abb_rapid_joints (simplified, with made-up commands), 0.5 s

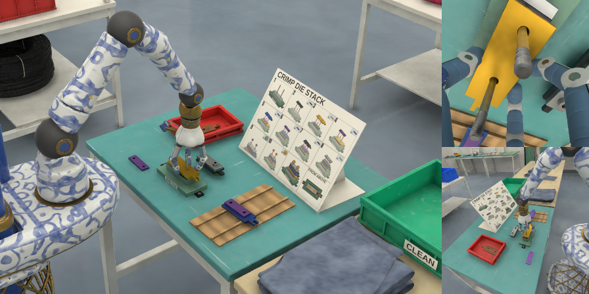R joints 3 35 2 113 -2 35 0, 471 -12 58, -5 0 -100, 100 -1 -5, 40, tips 0 -45 150, 17 9 147, -18 9 147. Torso joints 548. Base. Camera -522 -1468 1279, 51 66 -55, 80 -60 1
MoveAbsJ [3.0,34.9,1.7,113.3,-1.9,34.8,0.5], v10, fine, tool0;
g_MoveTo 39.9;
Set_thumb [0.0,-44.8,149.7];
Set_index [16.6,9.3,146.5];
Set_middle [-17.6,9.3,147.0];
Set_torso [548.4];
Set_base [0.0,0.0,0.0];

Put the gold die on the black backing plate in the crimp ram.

MoveAbsJ [3.2,35.0,1.7,113.4,-1.8,34.5,0.4], v10, fine, tool0;
g_MoveTo 72.8;
Set_thumb [0.0,-69.6,145.9];
Set_index [25.1,14.0,145.3];
Set_middle [-26.5,14.6,145.8];
Set_base [0.0,0.2,0.0];
